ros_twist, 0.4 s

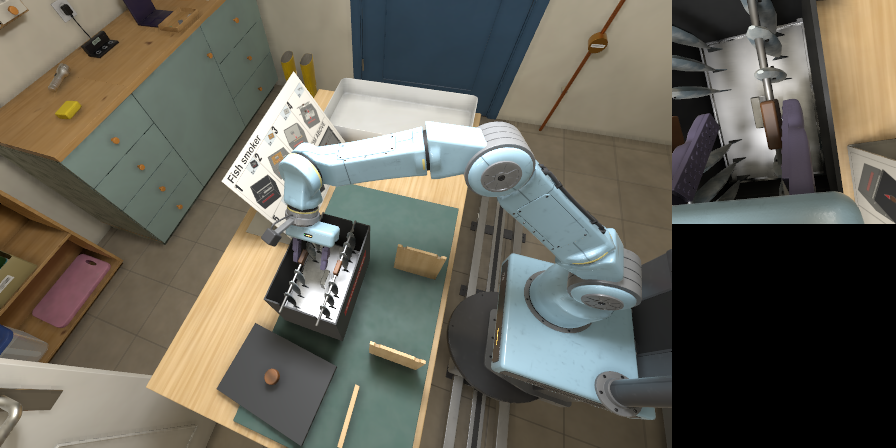R 683 181 195, -1 58 -82, 100 0 0, 52. Camera 465 389 785, 25 -45 -86, -94 -34 -9

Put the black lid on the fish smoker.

twist: {linear: {x: -0.002, y: 0.024, z: 0.092}, angular: {x: 0.00, y: 0.00, z: -0.17}}
gripper: {position: 0.052}
